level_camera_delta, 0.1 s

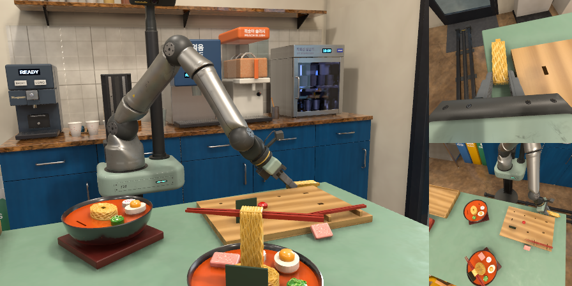R 230 343 1062, 69 71 15, 21 0 -98, 29. Base. Camera 1224, -1 19 98, 100 3 0

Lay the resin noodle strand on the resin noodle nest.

R495480497497499503471
